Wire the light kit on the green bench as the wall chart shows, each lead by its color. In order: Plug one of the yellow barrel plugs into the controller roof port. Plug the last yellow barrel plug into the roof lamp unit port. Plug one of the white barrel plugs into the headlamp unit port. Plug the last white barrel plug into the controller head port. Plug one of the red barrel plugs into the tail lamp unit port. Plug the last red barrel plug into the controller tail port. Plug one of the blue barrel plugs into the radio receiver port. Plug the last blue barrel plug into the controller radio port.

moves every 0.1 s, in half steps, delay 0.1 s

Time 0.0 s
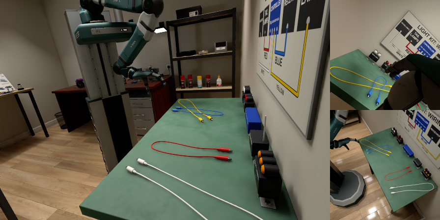C520 R478547478545588486581453466096t515488623i521606624m504606625e488451469

hold
Rm500498500
Ri498500500m500481499
Ri496500500m500456485
Ri495500500m501445462
Rm502459456
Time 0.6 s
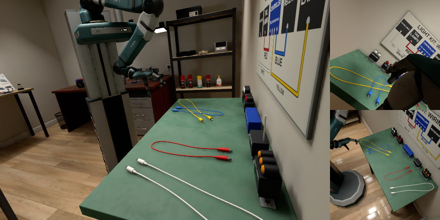C520 R478547478545588486581453466086t515488623i518605624m504572617e488451469

Ri498500500m502482469
Rm501496487
Rm500499493
Rt500501500i499499500m500500495
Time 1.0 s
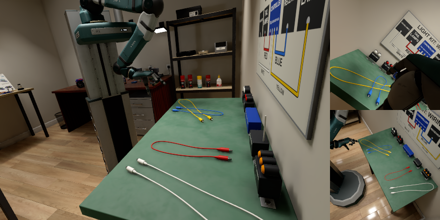C520 R478547478545588486581453466072t515488623i516605624m506544579e488451469

R501498497499500503500t500511501i499489501
R502496493494498506500t500514501
R506492487489496510500t500514499i500486496
R510488480483492517500t500511493i500487489
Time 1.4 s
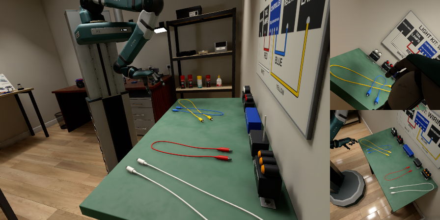C520 R478547477542589484583454468055t515499624i515594625m506544574e489449469

R512484474480490520500t500513485i501486483
R511484473478490523500t500511485i501489487
R513484472478488523500t501511489i502490493
R513484472479488525500t501510495i501490499
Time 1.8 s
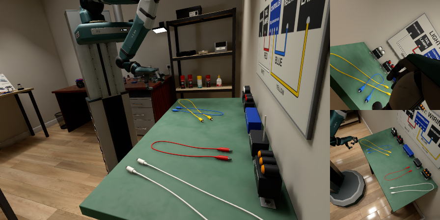C520 R481544471530591472591464481030t516515610i516576608m506544574e489438466

R513484472481486524500
R511484473481486524500t501509499i500495500
R513484472481484524500t500502500i500498499
R513484472481484524500t500504498i501492496m500500498
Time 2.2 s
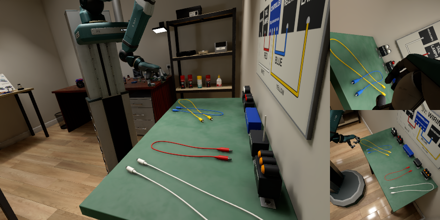C520 R483540464518590461598479495015t517526607i517568608m506544574e488424463

R511484473483484523500t501500500i500498500m500499500
R511484473484484521500t501502500m500500501
R509486478487486517500t500503499i500497500m500500501
R507490485492490513500t501510497i502490496m500500497
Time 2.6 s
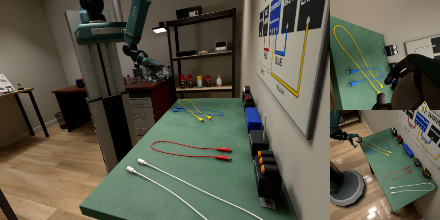C520 R485537458509587451599495509011t518528606i518565607m506543574e484411462

R504496492494494508500t500502499i500498499m500500499
Rt500498502i499504502m500500501
hold
Rt500497501
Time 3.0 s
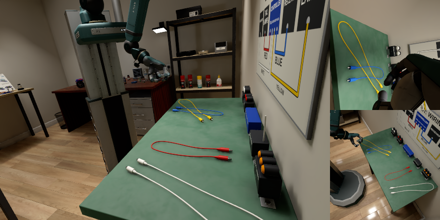C520 R486536457506586449599500513007t518531606i518563607m506543573e483407462

R500498500t500499500
B503500496
B511500485
R501502497 B522499469
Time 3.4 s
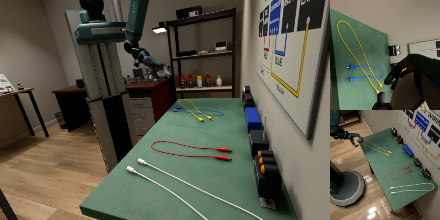C520 R486536456506586449599500512010t518529606i517565608m506543574e483406461

B533499454
R502502493 B542498443
B548497435
B552497429
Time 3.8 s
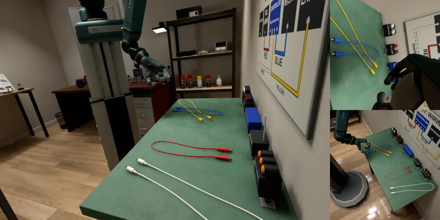C520 R484536430498586448600500497010t518529606i517565608m506543574e483406440

R499500498 B553497429
B551497429
B547497434
B541498444
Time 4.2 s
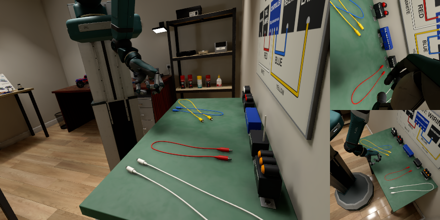C520 R476536394487586450597501476010t518529606i517565608m506543574e476406405

B533498457
B522499470
B511499486
R500498506 B503499501
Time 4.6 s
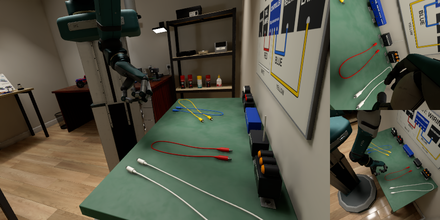C520 R468536375482586452594500465010t518529606i517565608m506543574e468406383

B501499512
B501499523
R501502497500500500500 B502500534
B503500544
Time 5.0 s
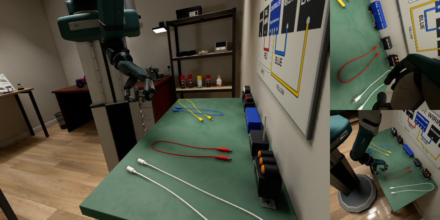C520 R472536378484586451595500469010t518529606i517565608m506543574e470406383

B503500553
R501498502 B504500561
B504500568
B505500573
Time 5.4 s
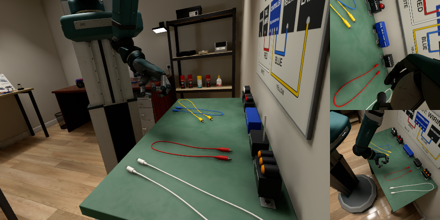C520 R486536386493586449599500486010t518529606i517565608m506543574e482406391

B505500576
B506500580
B506500581
B505500581
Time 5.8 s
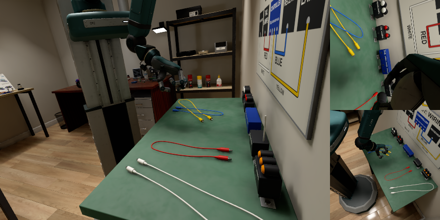C520 R502536402504586449600500509010t518529606i517565608m506543574e497406405

B505500578
B505500574
B505500568
B504500562
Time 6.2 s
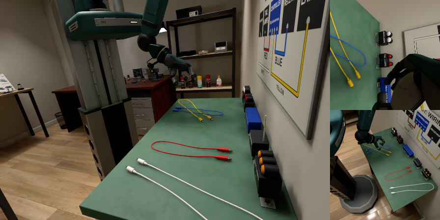C520 R514536420516586451595500531010t518529606i517565608m506543574e509406422

B504500555
B503500545
B503500535
B502500524
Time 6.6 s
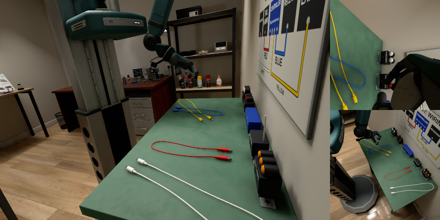C520 R520536434523586454589500545010t518529606i517565608m506543574e515406436

R499500498 B501499514
R499500498
hold
hold
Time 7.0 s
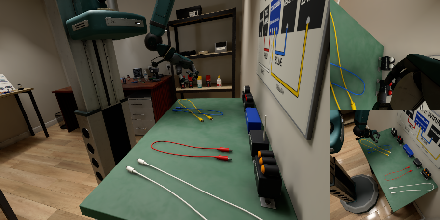C520 R521536437525586455587500549010t518529606i517565608m506543574e516406441

hold
hold
R502510495500502500500 B500500500
R506522487500504500500
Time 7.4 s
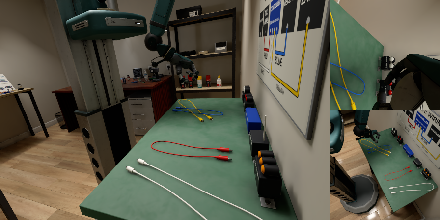C520 R521536437525586455588500548010t518529606i517565608m506543574e516406440

R512544474500508500500
R515562465500510500500
R521576457500512500500
R521582452500514500500
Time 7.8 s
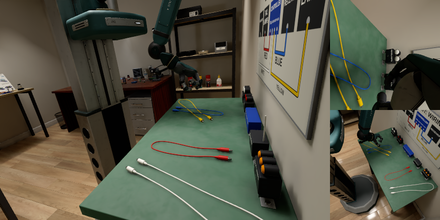C520 R524547431522586453590500543010t518529606i517565608m506543574e518415436

R520580455500512500500
R517570460500510500500
R513550472500508500500
R507530483
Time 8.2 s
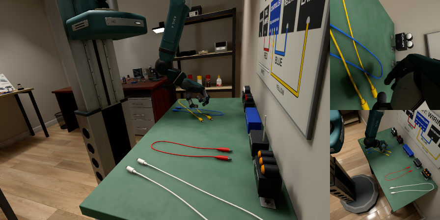C520 R528563421517586451594500535010t518529606i517565608m506543574e518430428

R502512493500502500500
R501502497
hold
hold
R507504495
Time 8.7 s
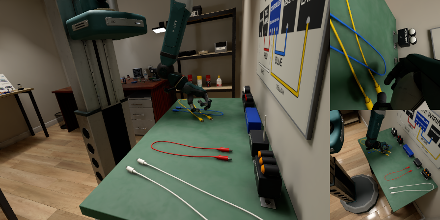C520 R529566420517586451594500533010t518529606i517565608m506543574e518434426

R516510490500502500500
R528520484
R534526482500504500500
R524530485
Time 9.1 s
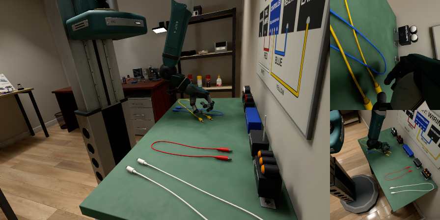C520 R532568418516586451595500532010t518529606i517565608m506543574e518435425

R513530493t500502500i500499500
R504524499t500504499i501496498m500500499
R500516500t502509497i502491496m500500497
Rt503513495i502487494
